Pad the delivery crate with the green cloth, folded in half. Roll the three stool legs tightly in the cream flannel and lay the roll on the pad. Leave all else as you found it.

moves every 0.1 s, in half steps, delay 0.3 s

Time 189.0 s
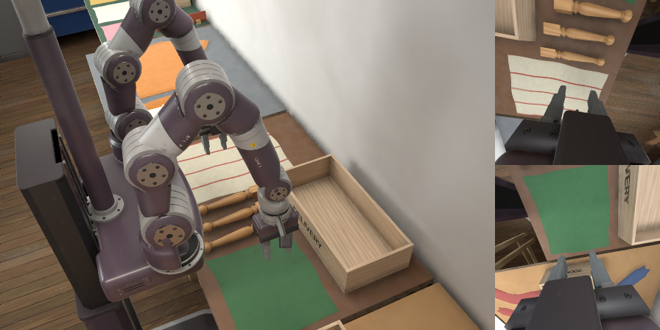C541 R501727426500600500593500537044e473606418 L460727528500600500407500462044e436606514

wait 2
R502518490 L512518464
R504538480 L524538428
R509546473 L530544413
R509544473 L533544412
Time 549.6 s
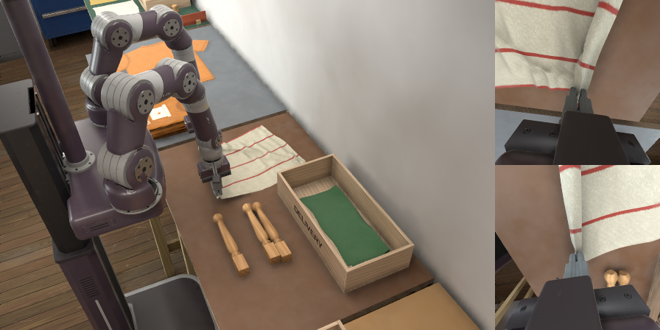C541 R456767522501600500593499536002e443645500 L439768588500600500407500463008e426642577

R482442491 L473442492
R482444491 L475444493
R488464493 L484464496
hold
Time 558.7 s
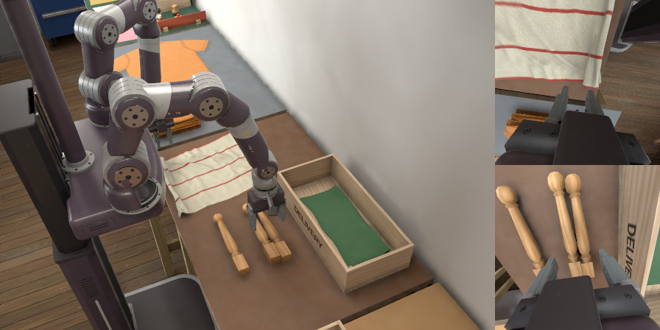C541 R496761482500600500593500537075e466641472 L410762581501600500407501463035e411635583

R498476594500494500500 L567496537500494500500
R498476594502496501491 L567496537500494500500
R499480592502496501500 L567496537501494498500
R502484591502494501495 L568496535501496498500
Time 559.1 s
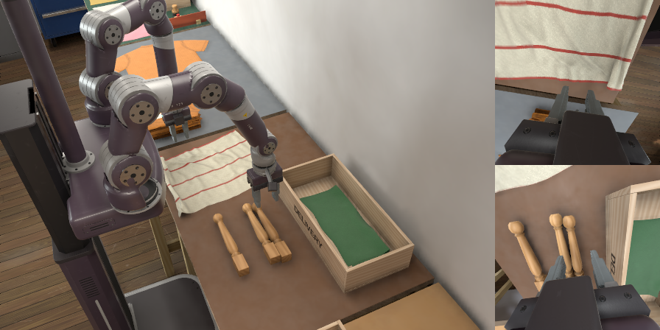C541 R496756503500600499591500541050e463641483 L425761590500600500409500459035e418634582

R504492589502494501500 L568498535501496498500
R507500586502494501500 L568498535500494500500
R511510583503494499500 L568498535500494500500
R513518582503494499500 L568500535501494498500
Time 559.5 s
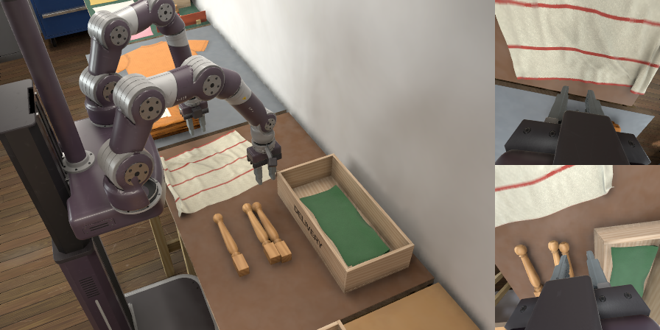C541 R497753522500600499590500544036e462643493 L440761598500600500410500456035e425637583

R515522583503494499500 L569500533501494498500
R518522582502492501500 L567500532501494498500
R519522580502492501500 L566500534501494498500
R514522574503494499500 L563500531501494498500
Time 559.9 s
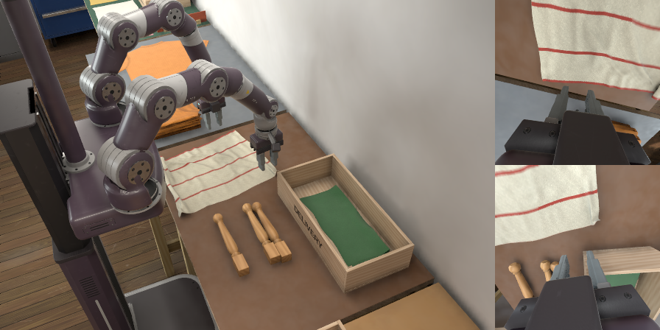C541 R500757541500600499588500548036e463653503 L455761606499600500412499452035e431642585

R509514544e507540526 L538500517
R503504514 L511498504
L499496497
hold
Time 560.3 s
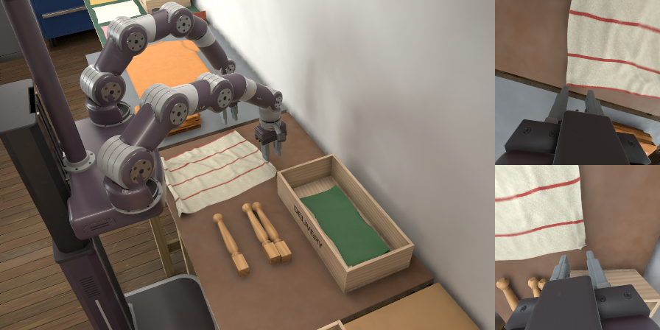C541 R503762555499600499586501552036e465666511 L467762613500600499414499448035e436648586

R499498497
hold
R497512497 L498512499500498500500
R494534493500498500500 L495534496
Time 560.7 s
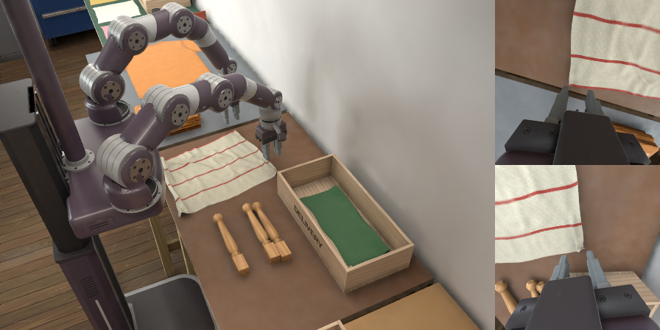C541 R503762555500600500586500552036e465666511 L467761613500600500414500448035e436647586

R489550489 L493550495500498500500
R490556488e504530506 L495554496
R492550488501498498500 L495550496
R493540491 L495538496503498499500
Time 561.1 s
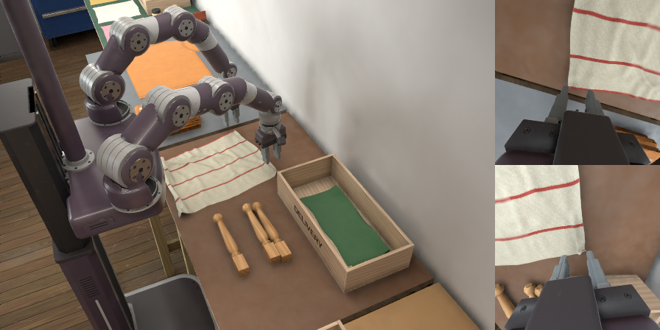C541 R502768555500600500585501553036e465670512 L467768613500600499415500447035e437653588

R495528496 L497526497
R497520497 L497518497
R499516497 L499514497500500500500
R499514497 L500510500
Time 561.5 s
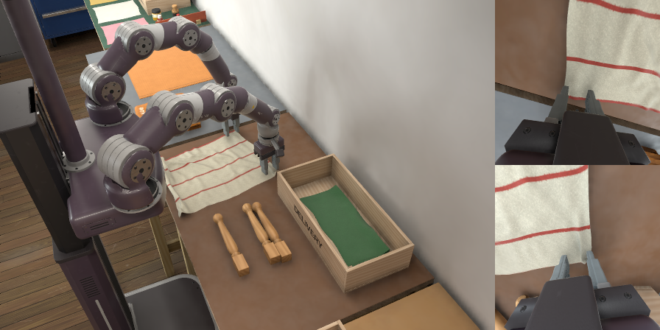C541 R501778553500600500585500553036e465676512 L466778612500600500416500446035e438660588

R499512497 L499508497
hold
hold
hold
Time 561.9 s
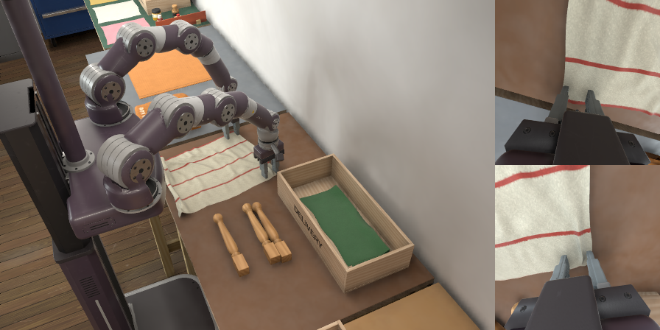C541 R501781553501600500585499553035e466679512 L466780612500600500416500446035e438663589

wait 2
R499504497501500503494 L497504497500500500495
R497504497 L495504496
R494504493500500500490 L493504495500500500495
R492504493 L491504495
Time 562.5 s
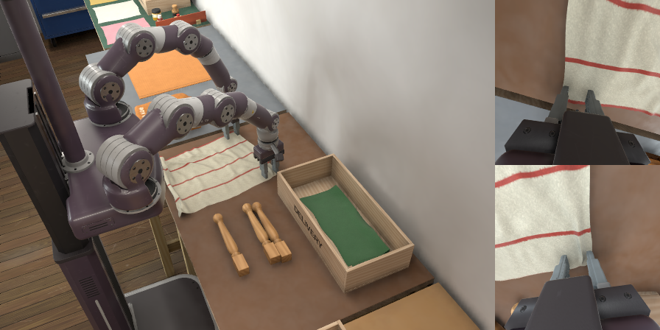C541 R501780553500600500585500553034e466679512 L466780612500600500416501446030e438663589

R490504492499500502496 L490504492497500501495
R490504492 L490504492
R490504492499500502495 L492504493500500500495
R490504492 L490504492
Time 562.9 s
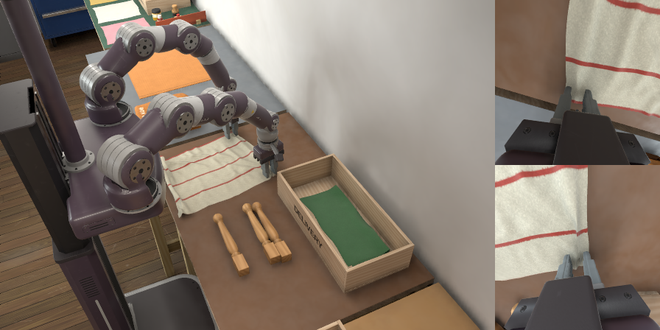C541 R500780553501600500585499553020e465678512 L465780612500600500416500446020e438662589

R490504492499500502495 L490504492499500502495
R490504492 L490504492
R490504492500500500497 L492504493500500500497
R490504492 L490504492
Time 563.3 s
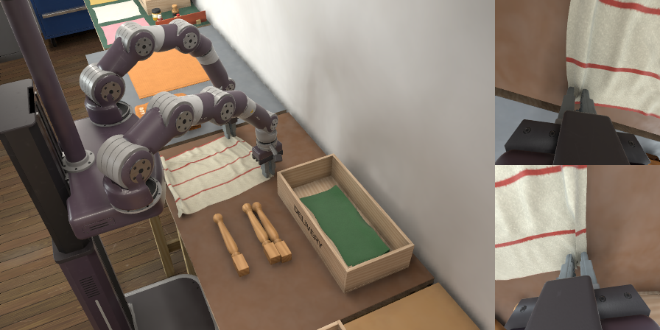C541 R499780552500600500585500553011e465677512 L464780611500600500416501446011e438661589

R490504492499500502495 L490504492
R492504493 L490504492
R492504493
L491504495
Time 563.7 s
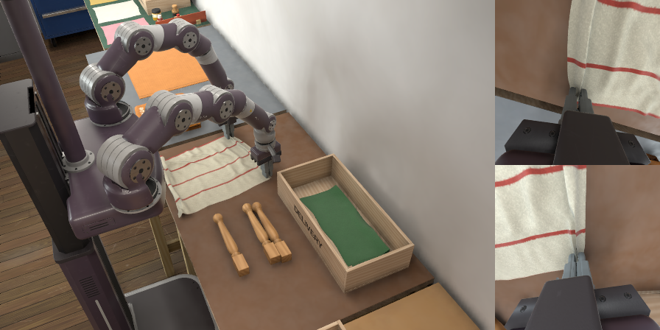C541 R498780551501600500585499553003e465675512 L463780611501600501416501446008e437661588

L493504495
hold
hold
R498482495 L498484495
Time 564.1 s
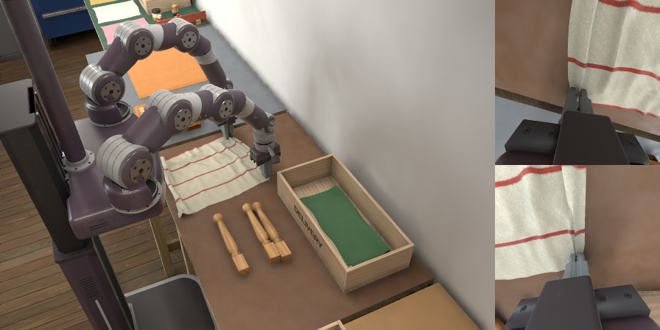C541 R497780551500600500585500553003e465675512 L463780610501600501416501446009e437661588

R500458496500500500500 L501460496
R504434495503502497500 L511440498501502496495
R502424490505502493500 L516428498505504493500
R501414485507504488500 L521416495507506488500
R504408484508506484500 L527408496508506484500
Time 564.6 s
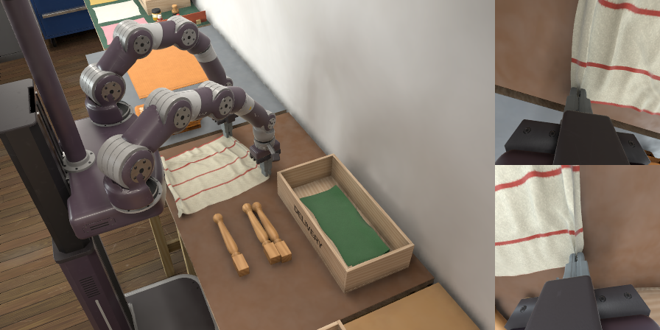C541 R498775551501600501585499553003e464667511 L463775610501600501416501447005e436654587

R505404482509506482500 L532404495509506482500
R506404483509506482500 L534404496509506482500
R512404485509506482500 L534406496510506480500
R518404488510506480500 L535406498512506479500
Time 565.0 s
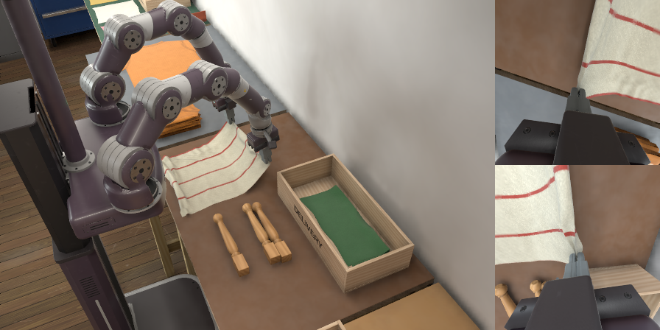C541 R499756548511599507586487549003e460647506 L469756610511599506414513450003e432638581

R521402489509506476500 L535404498513506477500
R526402493512506475500 L536404497511506476500
R531402497512506475500 L537404499512506475500
R537402497513506473500 L539404500513504473500
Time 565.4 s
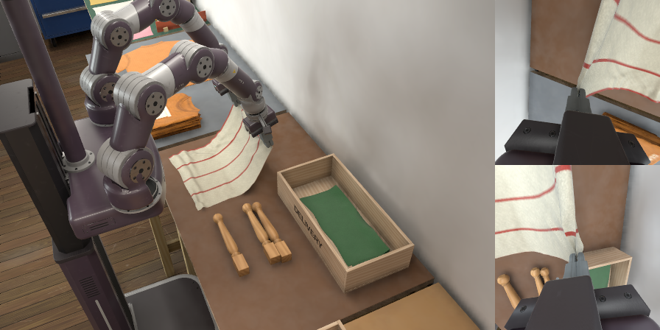C541 R502736546526596514585471544003e453631498 L476736610526595514415530456003e425625574

R537404497511506472500 L539404500513504473500
R539404500513504471500 L538404502513506473500
R538406502513504471500 L537406504513506473500
R538410502513504473500 L537410504511504472500
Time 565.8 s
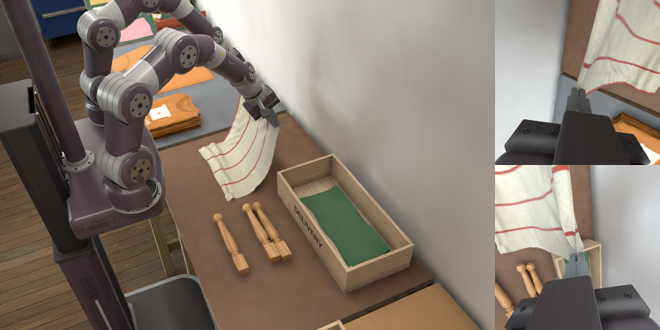C541 R509715546544587521579451537003e446622490 L484715610545587521421549463003e416617567

R539416504511506472500 L536416505511504472500
R538422508511506472500 L538422508513504473500
R537426510510504474500 L539426511512504475500
R536430512510502474500 L536430512510502474500
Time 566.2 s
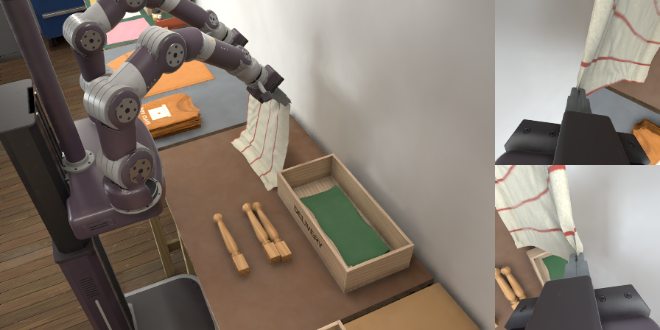C541 R518696546561574527568433529003e441619484 L493696611562574526432567470003e408616561

R532436510509502476500 L532434510509502476500
R527440508510504480500 L529440509508502479500
R519448505508502484500 L519448505506502485500
R512460502504500489500 L512458502504500489500
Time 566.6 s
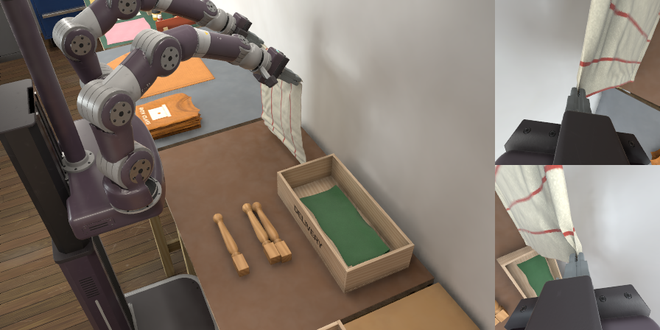C541 R526680549575559530555420523003e440621483 L501680614575559530445581478003e404621559

R504474500 L504474500
hold
R499498497501500498500
L498498499
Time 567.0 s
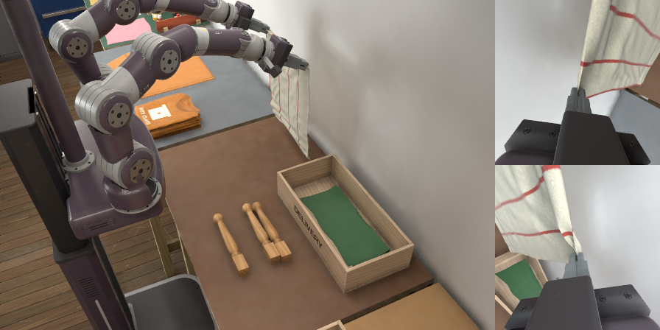C541 R530671551580550532547414518003e439621482 L505671615580550531453586481003e404622558

hold
hold
hold
hold
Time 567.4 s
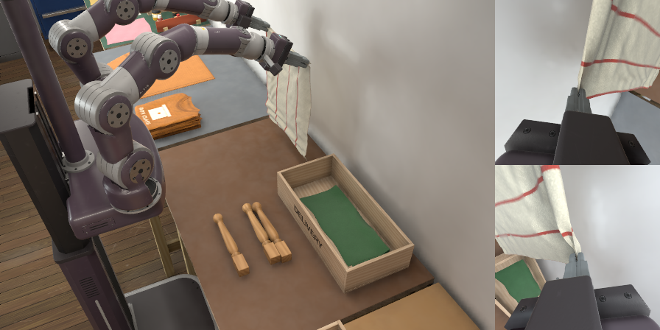C541 R530670551581550532546413518003e439621482 L505670615581550532453586481003e404622558

hold
hold
hold
hold
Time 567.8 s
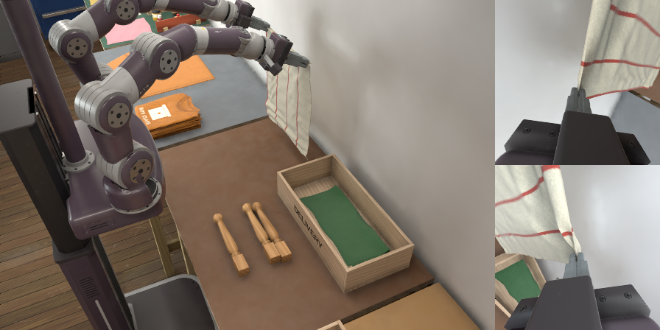C541 R530670551581550532546413518003e439621482 L505670615580550532453586481003e404622558

hold
hold
hold
hold
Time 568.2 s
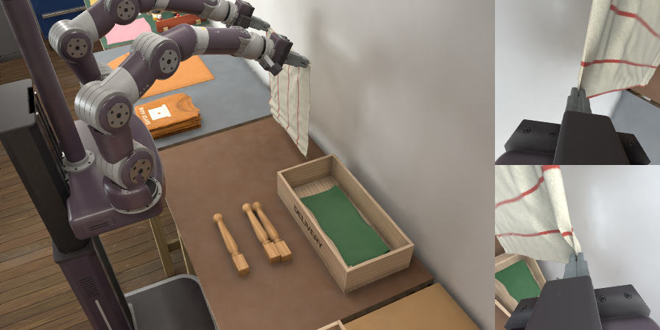C541 R530670551581550532546413518003e439621482 L505670615580550532453586481003e404622558

hold
hold
hold
hold
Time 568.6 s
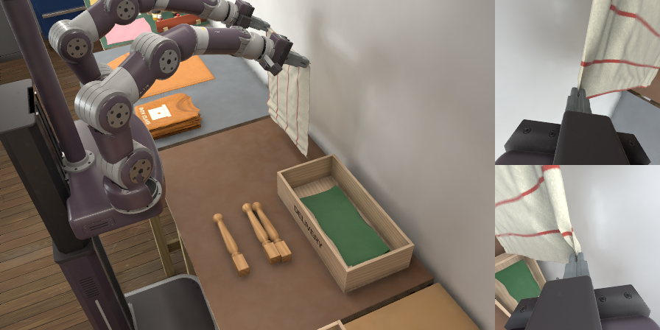C541 R530670551581550532546413518003e439621482 L505670615580550532453586481003e404622558

R512506502497500507500 L512506502493498506500
R524516505494500517500 L525516507487496512500
R519528505491500522500 L519528505485494518500
R502532501491500524500 L503532499483492521500
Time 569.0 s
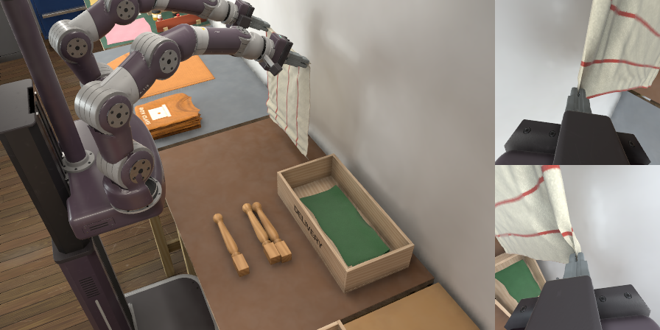C541 R531671551580552531548415519003e441621483 L506671615579552531452585479003e406620560

R475534488490500526500 L475534488484494526500
R452538479489500530500 L451538481483494528500
R441546475489500530500 L440544477485494528500
R439554474489500530500 L438552476485494528500
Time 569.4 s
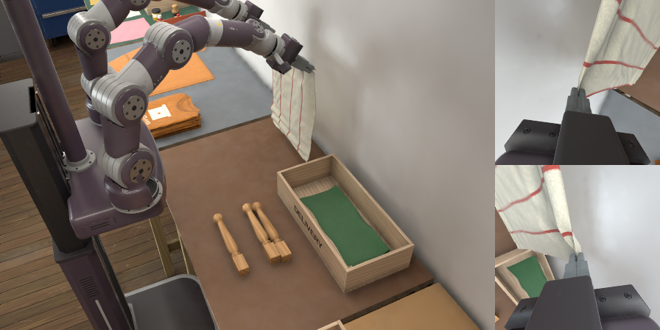C541 R532678551569568527563426525003e446617487 L507678616568568527440573467003e413613564

R439562474489500528500 L437562476487496527500
R435568473489500528500 L435566475488498525500
R430570471490500526500 L430568471488498525500
R426570469491500524500 L428568470491498524500
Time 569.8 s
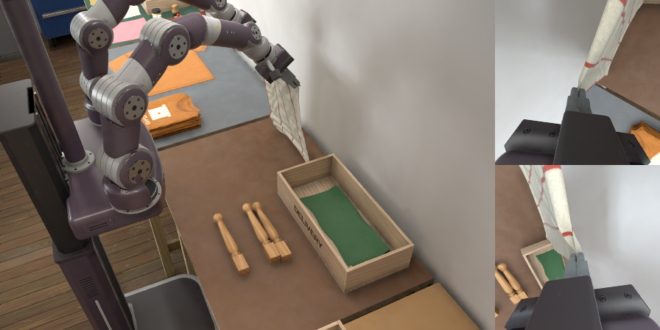C541 R519690546553582521577443530003e445615487 L494690611553582521429556457003e412611564

R426568469491500524500e492514499 L428568470491500524500e504502506
R428570470491500524500e495518502 L428568470491500524500e507504509
R430570471491500524500e500514506 L427570472491498524500e507510509
R430570471491500524500e502512511 L429568473491498524500e509514510
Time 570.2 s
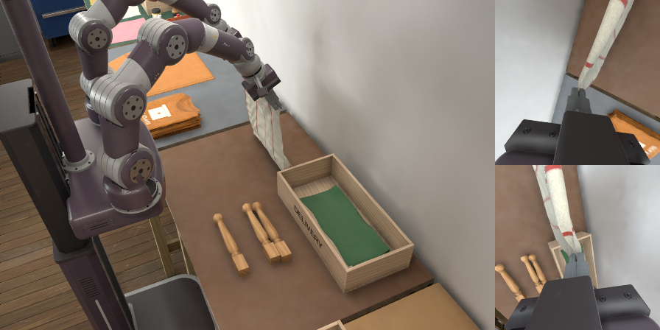C541 R504705541537592514585460533003e443616487 L479705605537592515421540453003e412611564

R427570472491500524500e502514511 L430566471491498522500e511516511
R428568470491500522500e503518514 L430566471491500522500e512518513
R430568471492500521500e501520513 L431566473493500519500e511520515
R432566472494500517500e501520513 L432564472494502517500e511522515
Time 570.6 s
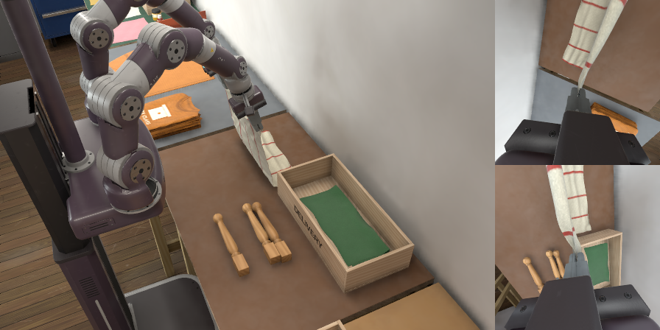C541 R489720535521597508591477535003e443619488 L464720599521597508417522449003e413614566

R434564472497500514500e499518515 L434562472497504514500e509524514
R435562473498500510500 L435560473498504510500e509526516
R437560474497500507500 L437560474498504506500e508526518
R439560474 L438558476499504504500
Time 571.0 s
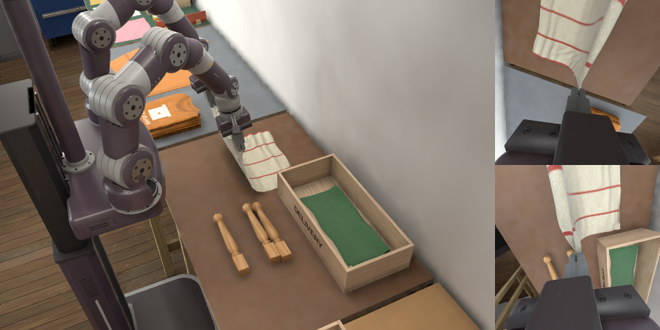C541 R475734529509600503593490536003e443623491 L450735594509600503414509450003e416618569

R440560477499500504500 L440558477500506504500
R443556476500500504500 L444554478500506504500
R463534484 L463532484
L486510492
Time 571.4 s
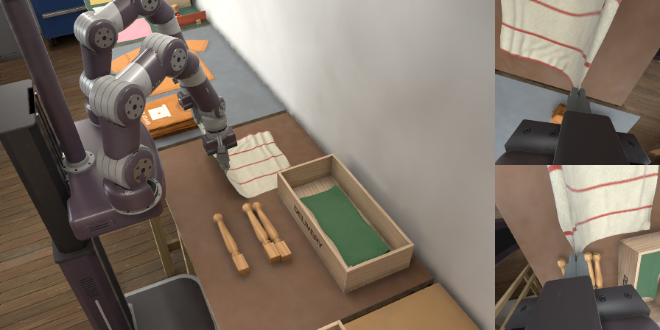C541 R462748524506600501593494536003e441629495 L437748589505600502412506453003e417625573

hold
hold
hold
hold
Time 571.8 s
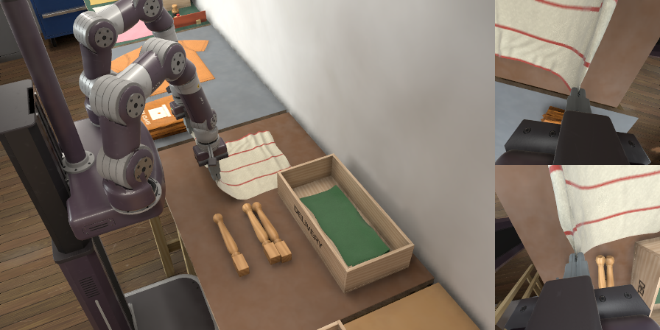C541 R457752522504600502593495536003e440631496 L432753587504600502411505454003e417628574

R499498497499500502500
R500498500
hold
R499500497
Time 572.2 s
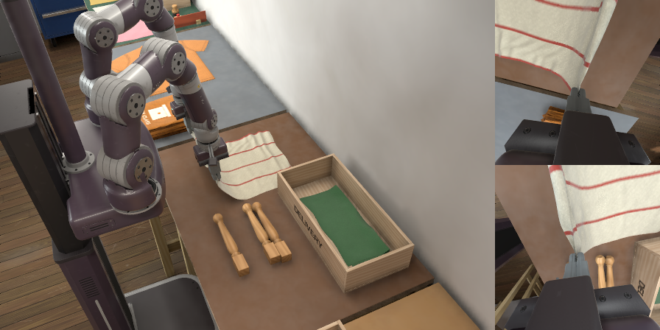C541 R457752522504600502593496536003e440631496 L432753587504600502411505454003e417628574

hold
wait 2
R473524487 L474524490499504502500
R448550478499500502500 L450550481499506504500
R440558477499500504500 L440556477499506504500
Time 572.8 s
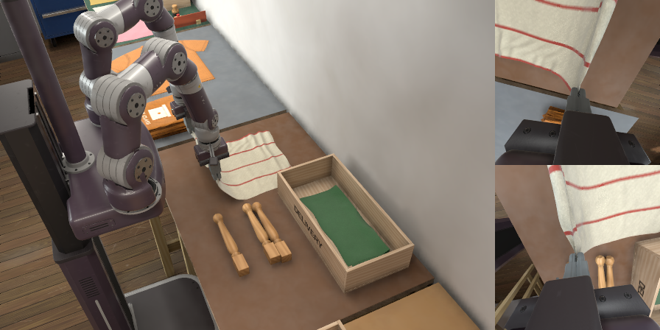C541 R458752523504600502593496536003e441631497 L433753587504600502411505454003e417628574

R442554478 L441552475500506504500
R450550481500500504500 L448548478501506503500
R458544482 L456542481499506502500
R463536484 L463534484499504502500
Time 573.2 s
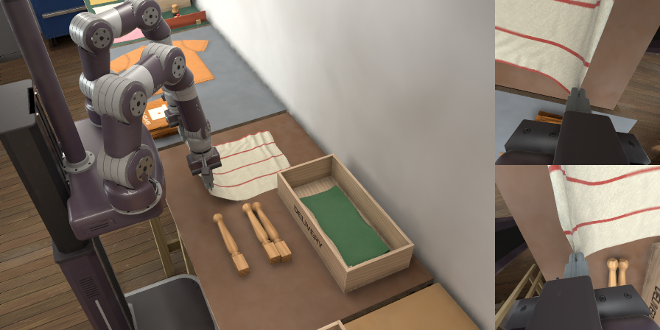C541 R448763519502600500593498536003e437639501 L423763583502600500409502458003e412638573

R468530488 L467530485501504503500e500526511
R469530486 L469528486
R469532486499500502510 L470530484500504500510e508526529
R473524487499500502507 L475522488500504500507e513520537
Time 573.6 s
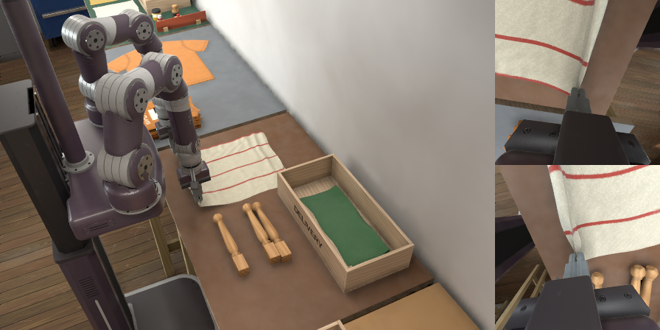C541 R439772516501600500593499536003e434646503 L414772580501600500408501461003e407646572

R484512492500498500512 L487512491500502500507e510512523
R493502495 L493504495e505504510
R494500493500500500508 L495500496500500500512e505502510
R494500493 L493498495e502500511
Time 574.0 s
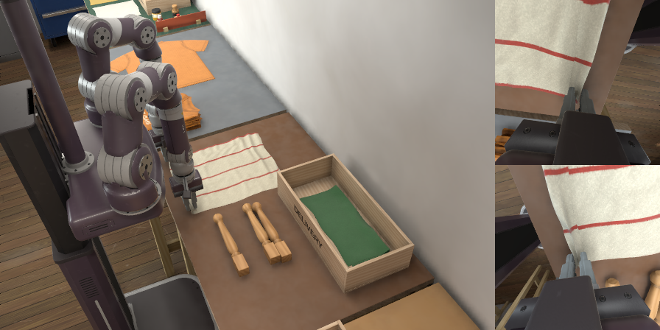C541 R434777513500600500593500536011e431651504 L409777578500600500407500464009e408650577

R493500497500500500505 L493498495500500500505e503500510
R493500497 L493498495e502500507
R491498495500500500504 L491498495500500500503e499500504
R491490495 L491490495
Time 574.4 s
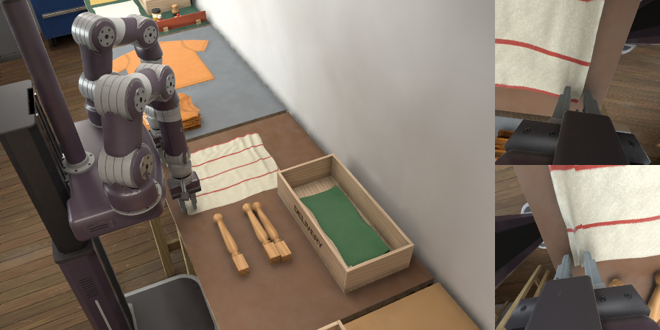C541 R432778513500600500593500536031e430651504 L407778577500600500407500464032e409651579

R496480494 L495480496
R503466499 L503466499
R510452502 L510452502
R514442503 L516442504
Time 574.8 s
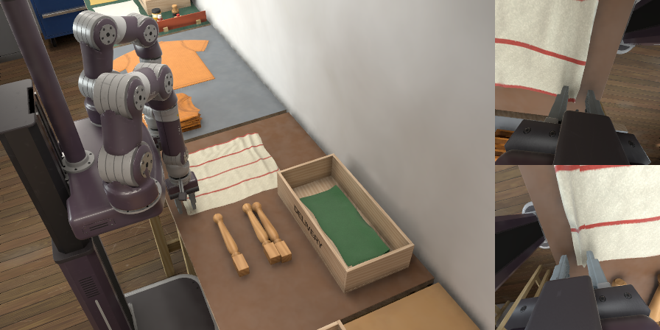C541 R431776512500600500593500536035e429649503 L406776576500600500407500464035e408649579

R516440502 L516438504
R512456502 L510454502
R504480500 L504480501
L502496501
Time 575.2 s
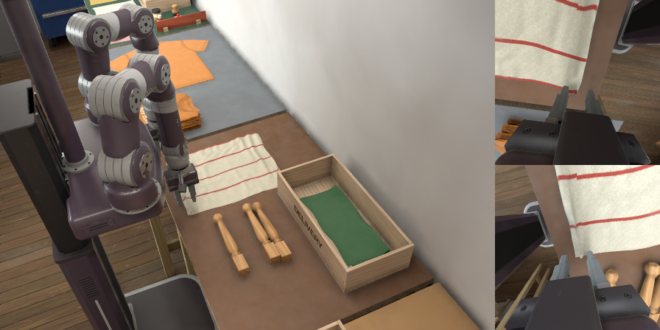C541 R433766513500600500593500536035e429638499 L408766577500600500407500464035e407637575

Re501500498 Le514500514
hold
hold
hold
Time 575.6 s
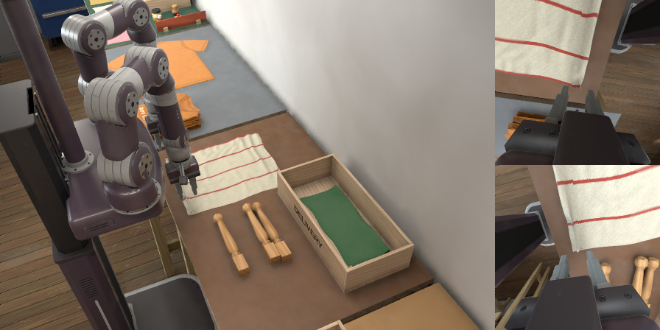C541 R434762513500600500593500536035e429636498 L409762578500600500407500464035e407635575

hold
R527498485500500500511
R556498470500500500518
R572500459 L501498498
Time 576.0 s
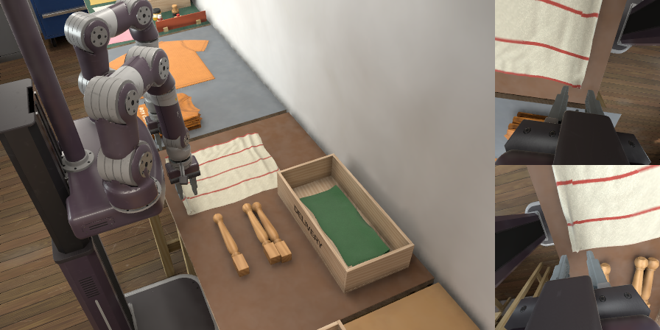C541 R434762513500600500593500536035e429636498 L409762578500600500407500464035e408635576

R577504455501500498506
R583504452
R585504451499500497505
R586504449e556510460
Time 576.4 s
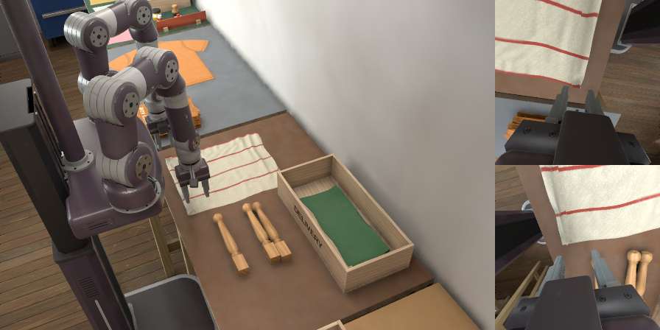C541 R446762507499600500593501537059e440636493 L409762578500600500407500464035e408635576

R588504450498500499505e552512454
R588504450
R586504449499502497505
R586504449
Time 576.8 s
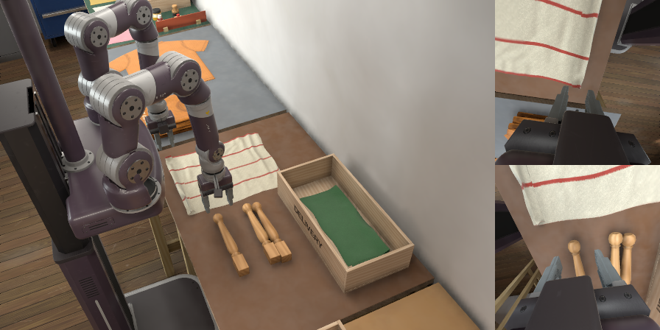C541 R464763497499600500593501537069e453638485 L409762578500600500407500464035e408635576

R586504449499500497506
R586504449
R581504452
R550502470
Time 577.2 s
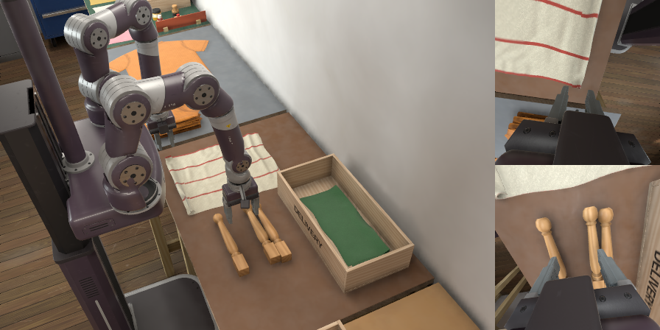C541 R482764487499600501593501536080e463641476 L409762578500600500407500464035e407635575

R518500488
hold
hold
hold
